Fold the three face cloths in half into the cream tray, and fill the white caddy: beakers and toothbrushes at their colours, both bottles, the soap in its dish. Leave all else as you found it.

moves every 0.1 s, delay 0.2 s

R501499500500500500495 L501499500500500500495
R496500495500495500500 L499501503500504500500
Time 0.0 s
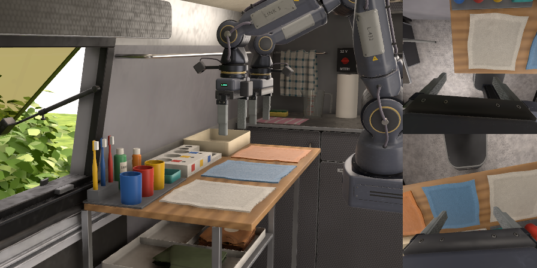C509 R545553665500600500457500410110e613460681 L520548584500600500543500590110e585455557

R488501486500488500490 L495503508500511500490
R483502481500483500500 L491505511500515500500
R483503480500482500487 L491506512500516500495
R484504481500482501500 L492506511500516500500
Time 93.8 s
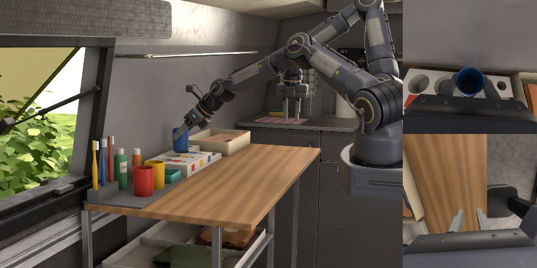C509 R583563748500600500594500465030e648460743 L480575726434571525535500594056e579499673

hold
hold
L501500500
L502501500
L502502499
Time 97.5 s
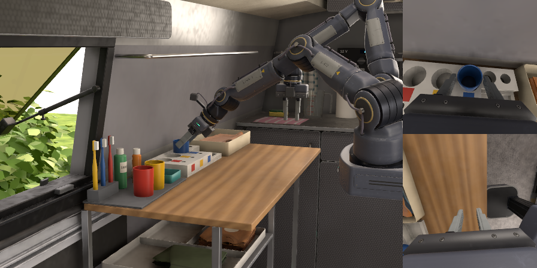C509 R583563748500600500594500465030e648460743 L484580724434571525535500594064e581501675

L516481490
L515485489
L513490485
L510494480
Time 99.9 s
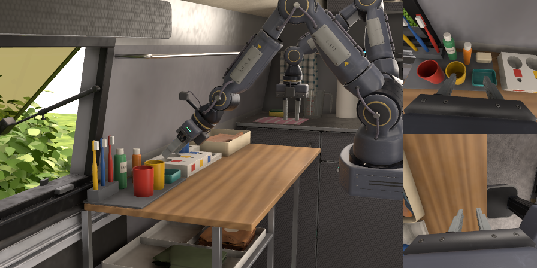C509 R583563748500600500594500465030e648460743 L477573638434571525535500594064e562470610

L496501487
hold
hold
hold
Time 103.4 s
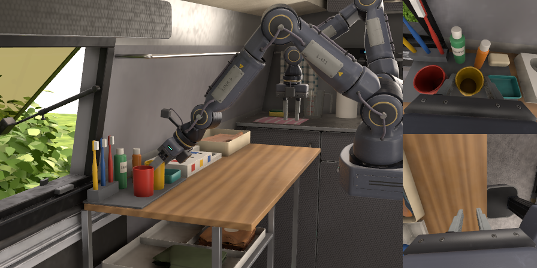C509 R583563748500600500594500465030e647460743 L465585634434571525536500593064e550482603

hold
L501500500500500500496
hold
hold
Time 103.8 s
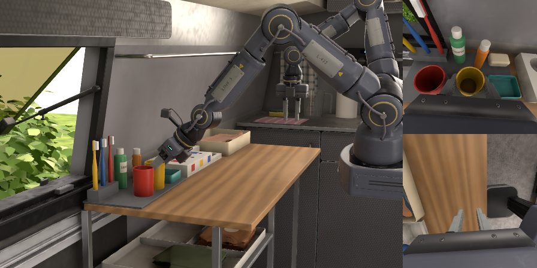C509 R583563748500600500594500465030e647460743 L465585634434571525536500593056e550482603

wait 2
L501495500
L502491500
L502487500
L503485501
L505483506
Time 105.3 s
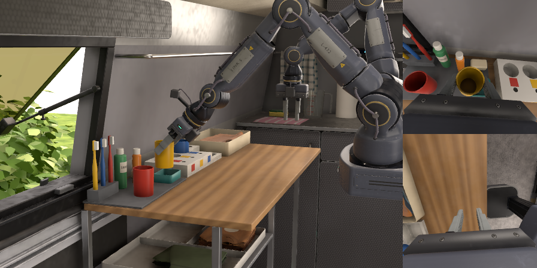C509 R583563748500600500594500465030e647460743 L471572650434571525536500593056e559473615

L508497539
L506498539
L505499537
L505499536
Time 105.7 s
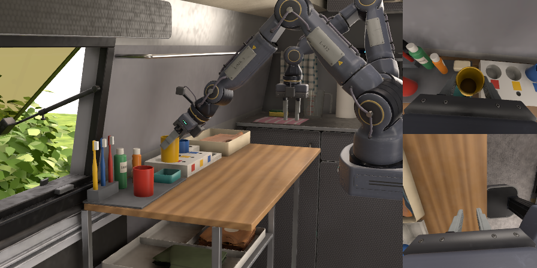C509 R583563748500600500594500465030e647460743 L474571666434571525535500593056e564473631

L504499535
L502500534
L501501532
L499502533
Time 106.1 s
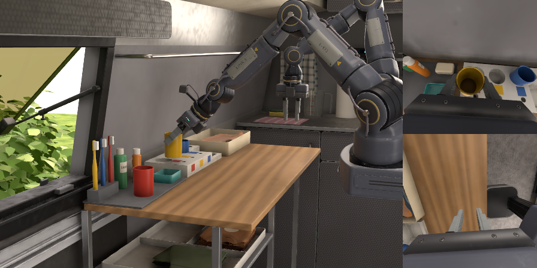C509 R583563748500600500594500465030e647460743 L476571682434571525535500594056e568477644

L497503533
L497504533
L497504530
L497504524
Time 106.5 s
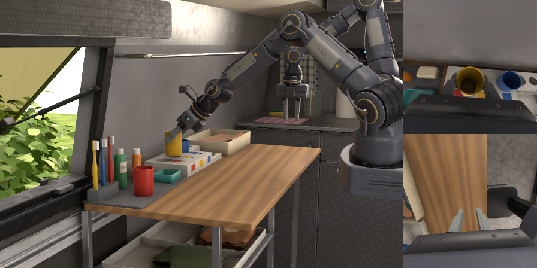C509 R583563748500600500594500465030e648460743 L475573698434571525535500594056e570483655

L498503519
L499501510
hold
hold
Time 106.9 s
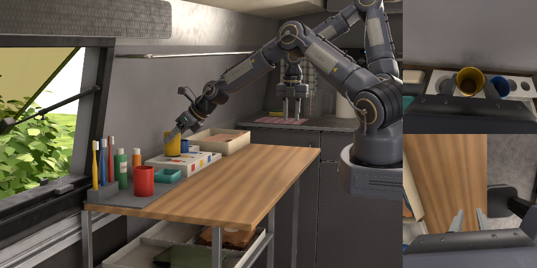C509 R583563748500600500594500465030e648460743 L474575708434571525535500593056e571491662

hold
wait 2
L500499498
hold
hold
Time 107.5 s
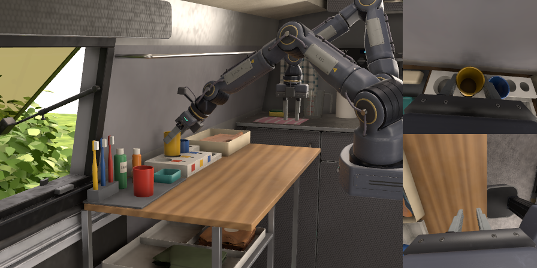C509 R583563748500600500594500465030e648460743 L473575708434571525536500593056e571491662

hold
L501500499
hold
L502502498500499500500
L502503498
L501504499
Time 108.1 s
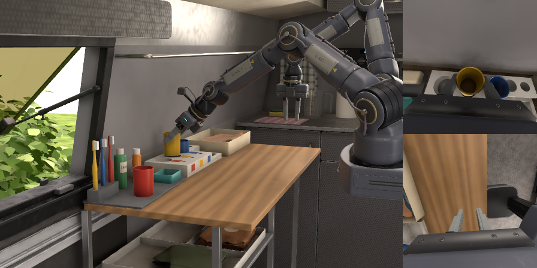C509 R583563748500600500594500465030e648460743 L473575708434571525536500593056e571491662

L500505499
L500507499
L501508499
L501509498
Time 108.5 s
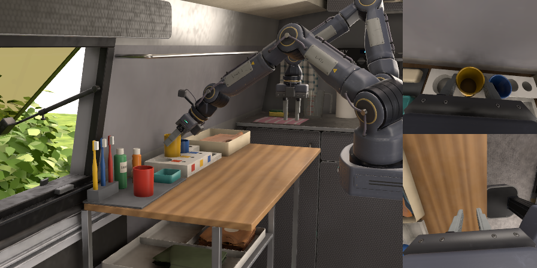C509 R583563748500600500594500465030e648460743 L474577708434571524535500594056e571493663

L501508498
L500506499
L500505499
L501505498
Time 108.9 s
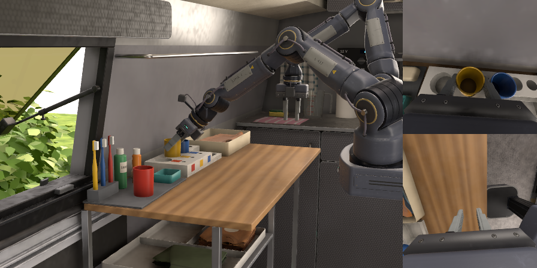C509 R583563748500600500594500465030e648460743 L474581708434571524535500594056e570495664

L501504498
L500503499
L500502499
hold
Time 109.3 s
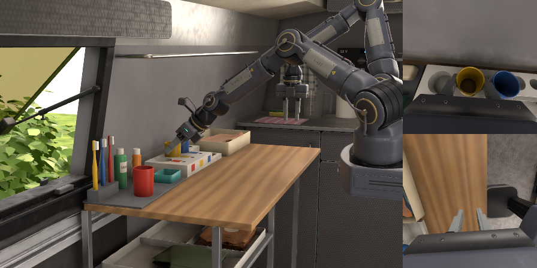C509 R583563748500600500594500465030e648460743 L474584708434571524535500594056e570497665

hold
L501500499500500500510
L501500499500500500506
hold
hold
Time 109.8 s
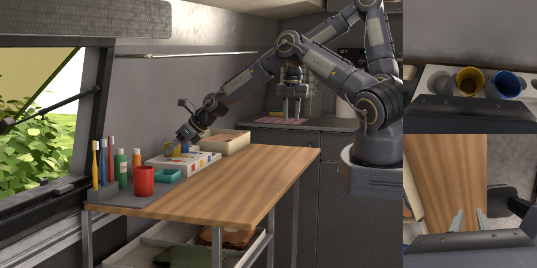C509 R583563748500600500594500465030e648460743 L474585708434571524535500594056e570497665

hold
hold
hold
hold
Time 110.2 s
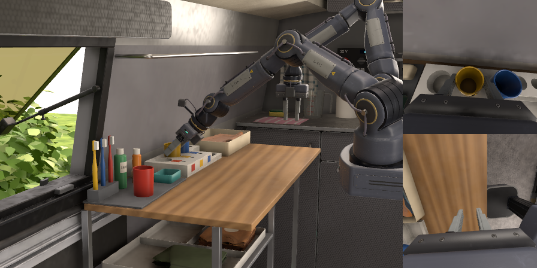C509 R583563748500600500594500465030e648460743 L474585708434571524535500594062e570497665

L504494497
L508489496
L512484495
L514483494
L515482492
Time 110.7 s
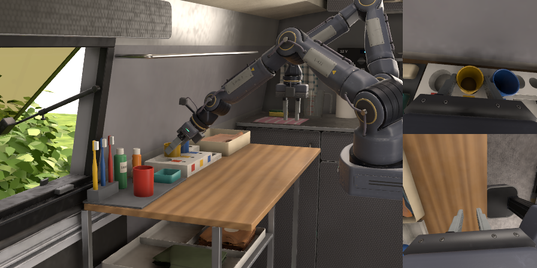C509 R583563748500600500594500465030e648460743 L475583707434571524535500594062e571495665

L516482492
L517482490
L516484488
L513490485
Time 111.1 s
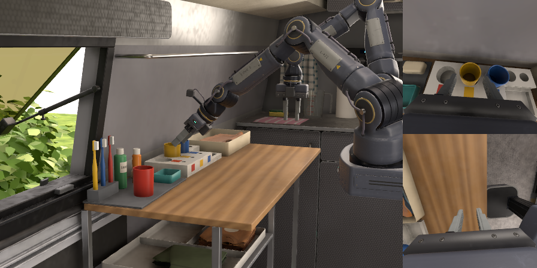C509 R583563748500600500594500465030e647460743 L482576705434571525535500594062e577486663

L510494481
L508496475
L506496468500500500503
L503496461
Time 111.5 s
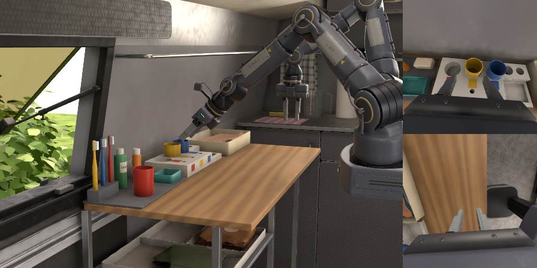C509 R583563748500600500594500465030e647460743 L487571699434571525535500594062e581479660

L501497457
L499498454
L496498453
L494498453
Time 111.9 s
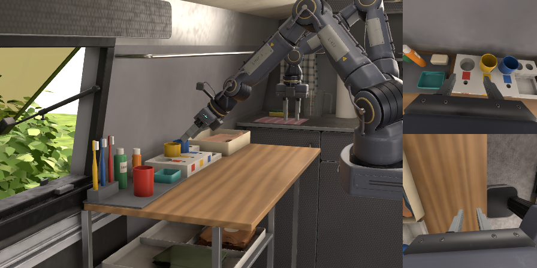C509 R583563748500600500594500465030e647460743 L489569683434571525535500594065e579472650

L493498453
L492498456
L490499458
L488500459
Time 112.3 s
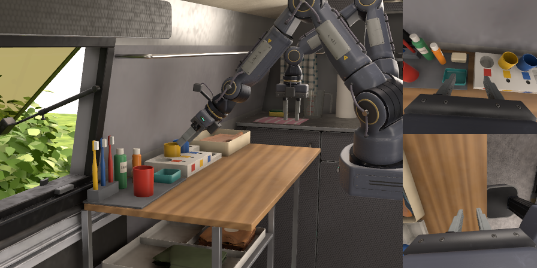C509 R583563748500600500594500465030e647460743 L486569662434571525535500594065e573467633

L486501460
L485503460
L485505458
L485506457
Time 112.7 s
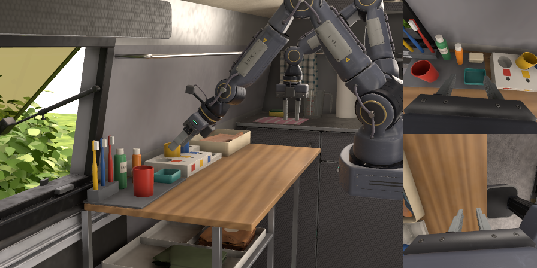C509 R583563748500600500594500465030e647460743 L481569645434571524535500594065e566466615

L484507458
L486508461
L488506465
L490505470
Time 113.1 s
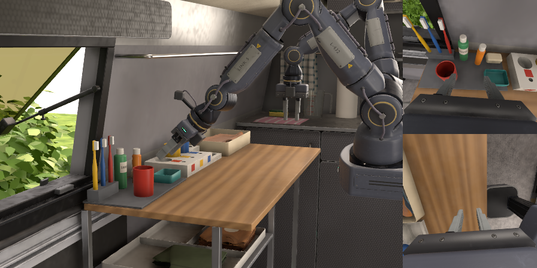C509 R583563748500600500594500465030e647460743 L474572626434571524535500594065e561471595

L492504475
L496502486
hold
hold
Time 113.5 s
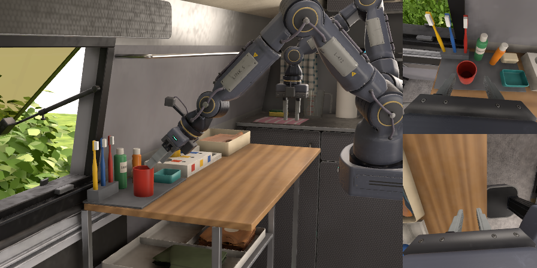C509 R583563748500600500594500465030e647460743 L469575613434571524535500594065e559477580

L501499500
hold
L500500500
L497503501
L494507503
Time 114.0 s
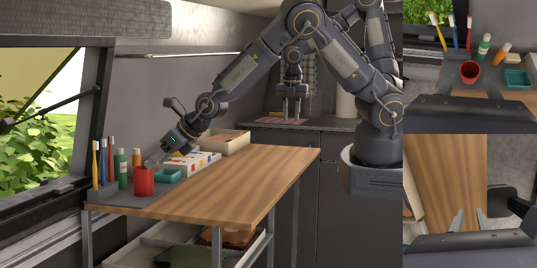C509 R583563748500600500594500465030e647460743 L468575612434571524535500594065e559478578

L491510504
L490510504
L491509504
L492509504
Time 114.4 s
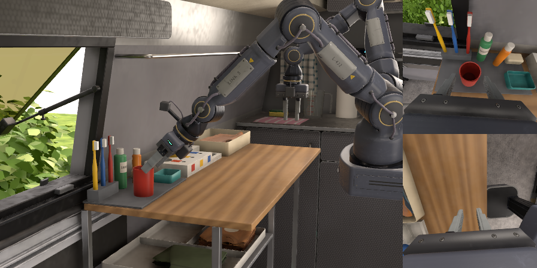C509 R583563748500600500594500465030e647460743 L465578613434571524535500594065e556481580

L493508504
L493507503
L494506502
L496505501
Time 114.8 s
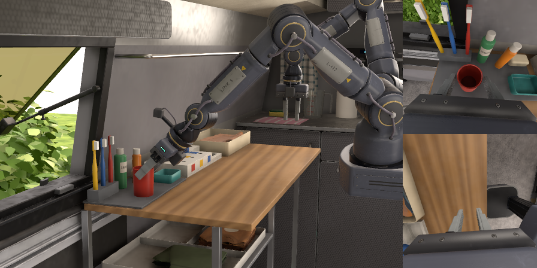C509 R583563748500600500594500465030e647460743 L461582615434571524535500594065e552485581

L498502501
L500500500
hold
hold
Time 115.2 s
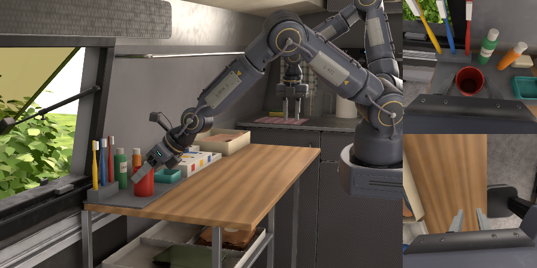C509 R583563748500600500594500465030e647460743 L459585616434571524535500594065e550488582

hold
hold
L501499501
hold
hold
hold
L501499500500500500496
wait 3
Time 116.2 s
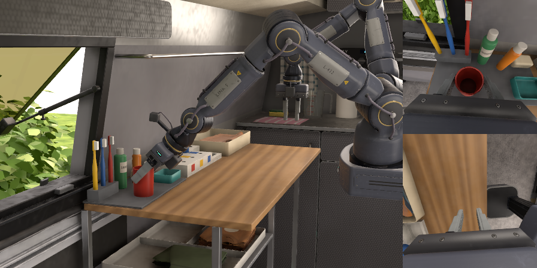C509 R583563748500600500594500465030e647460743 L459585616434571524535500594065e550488582

L501499500500500500496
hold
L501499500501501500496
hold
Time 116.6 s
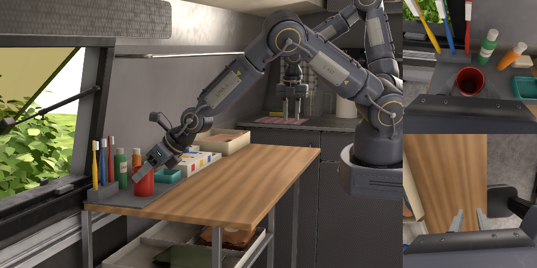C509 R583563748500600500594500465030e647460743 L459585616434571524535500594057e550488582

L501499499500500501500
hold
hold
hold
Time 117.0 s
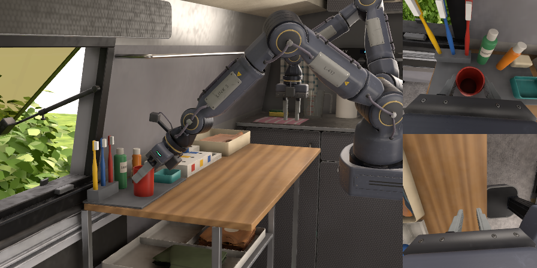C509 R583563748500600500594500465030e648460743 L459585616434570525535500593056e550489581

L501494500
L502489500
L503486501500500499500
L503485502
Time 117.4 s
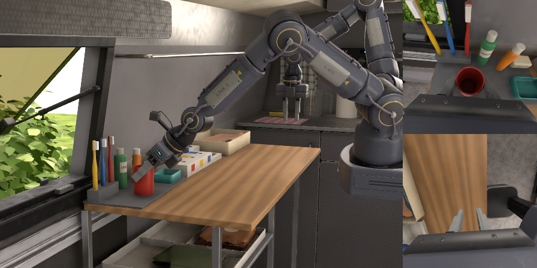C509 R583563748500600500594500465030e647460743 L459583616434570525535500594056e551488581

L504483507
L507482514
L510483522
L512486527
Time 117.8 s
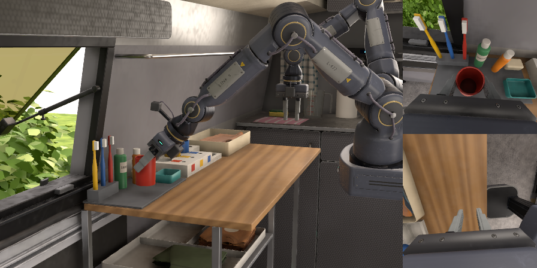C509 R583563748500600500594500465030e647460743 L460577618434571525535499594056e553484581

L512491529
L511495530
L509497532
L508498534
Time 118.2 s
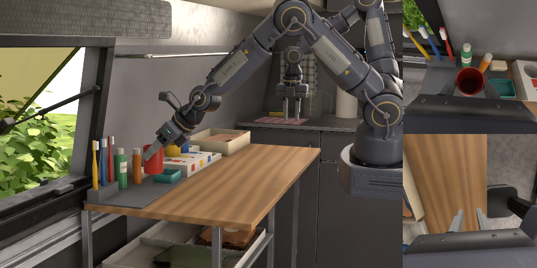C509 R583563748500600500594500465030e647460743 L465572630434571525535500594056e556477593

L508498537
L508497539
L507498537
L506498537
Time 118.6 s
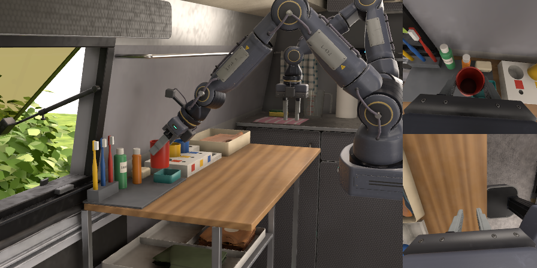C509 R583563748500600500594500465030e647460743 L468572646434571525535500594056e558474609

L504498536
L503499533
L502501534
L501501533
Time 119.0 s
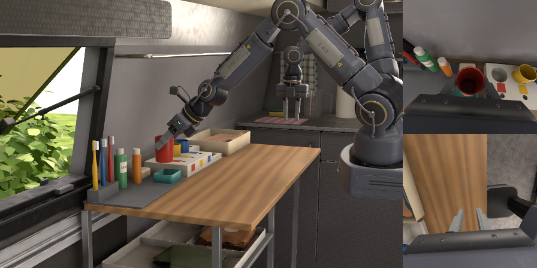C509 R583563748500600500594500465030e647460743 L470571662434571525535500594056e561474625

L498502533
L496503532e499515523
L496504531e498516520
L496504529e497516517
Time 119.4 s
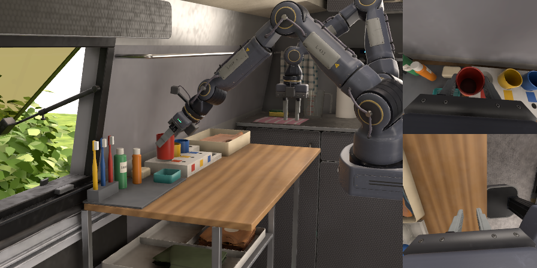C509 R583563748500600500594500465030e648460743 L469572677434571525535500594056e562478637

L496503524e497514515
L497502518e497511511
L498501510e498507506
Le498504502
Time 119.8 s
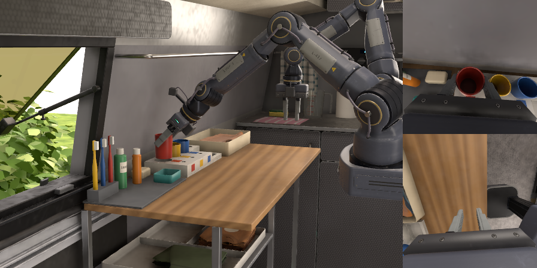C509 R583563748500600500594500465030e648460743 L467574689434571525535500594056e562484645

hold
L501498498
hold
L501500499
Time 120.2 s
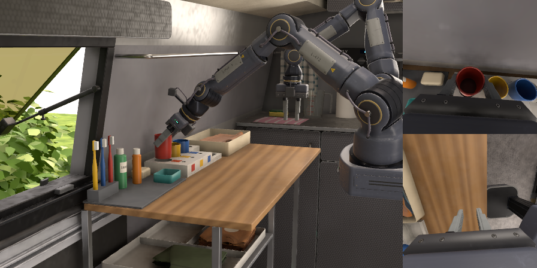C509 R583563748500600500594500465030e648460743 L467574691434571525535500594056e561486647

L501501500
L502502500499499501500
L502502499
L501505499500500500500
L500507499
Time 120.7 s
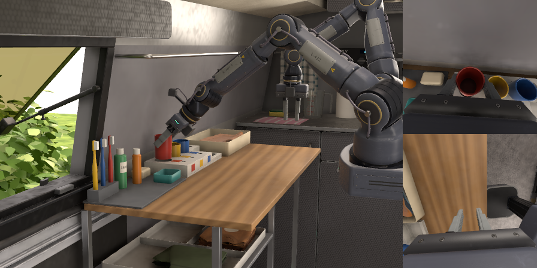C509 R583563748500600500594500465030e648460743 L467575691434571524535500594056e562486648

L500508499
L501508499
L501509499
L501509499
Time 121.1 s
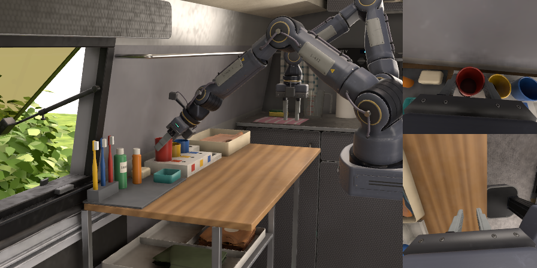C509 R583563748500600500594500465030e648460743 L467578691434571524535500594056e562488650

L500507498
L501506499
L501505499
L501504499
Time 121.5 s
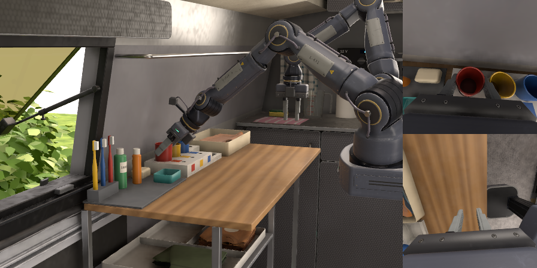C509 R583563748500600500594500465030e648460743 L467582691434571524535500594056e561490651

L501503499
L501503499
hold
hold
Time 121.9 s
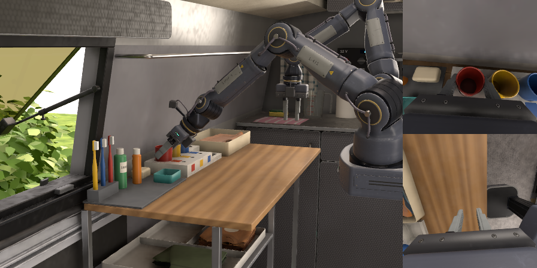C509 R583563748500600500594500465030e648460743 L467585691434571524535500594056e561492652

hold
L500499499500500500510
L500499499500500500506
L501499499
hold
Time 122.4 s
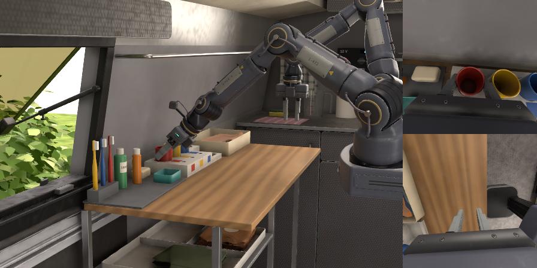C509 R583563748500600500594500465030e648460743 L467585691434571524535500594056e560492652

hold
hold
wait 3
L505495497
L509490496
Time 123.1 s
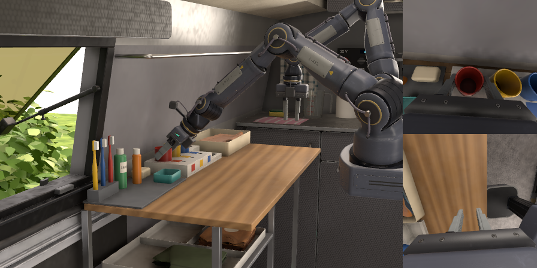C509 R583563748500600500594500465030e648460743 L467585691434571524535500594062e560492652

L511486495
L513485495
L516482493
L518480491
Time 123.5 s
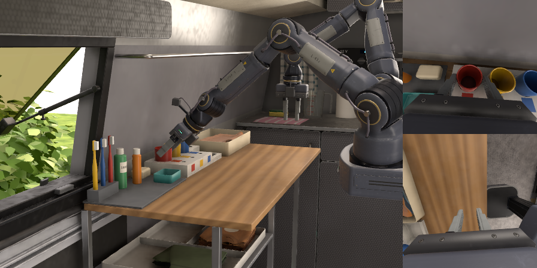C509 R583563748500600500594500465030e648460743 L470582690434571524535500594062e563488652

L517481489
L515485489501500500496
L510490488501500501500
L504495484
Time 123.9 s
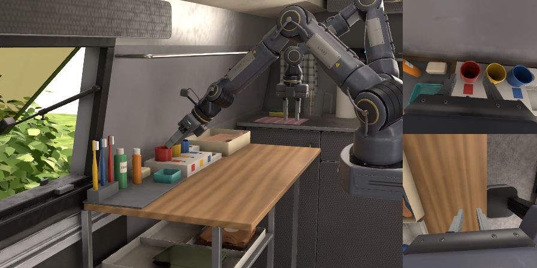C509 R583563748500600500594500465030e648460743 L477574687434571524535500594062e570479650

L500497478500500502497
L497497471501500502500
L495498467501500502496
L492498463501500502500
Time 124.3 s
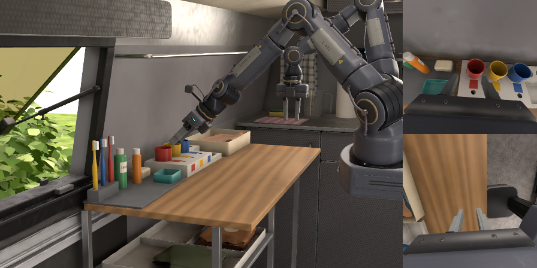C509 R583563748500600500594500465030e647460743 L479571680432569525535500594055e572475647

L491498460501500502496
L490498459e487497471
L489498458500500502497e487498469
L488499459e486499467
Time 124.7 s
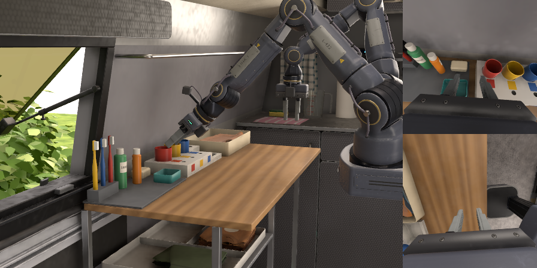C509 R583563748500600500594500465030e648460743 L476570664430567526535500594047e568472636

L488499461501500502496e487501467
L488499462501500502500e488502467
L487499464501500502497e489504468
L485498465501500502500e489506468
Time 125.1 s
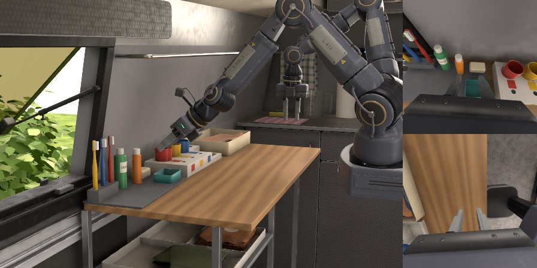C509 R583563748500600500594500465030e648460743 L471570647429565526535500594040e562472622

L484500466501500502497e489508467
L483500464501500502500e490510466
L482500464501500502500
L481501465501500503496
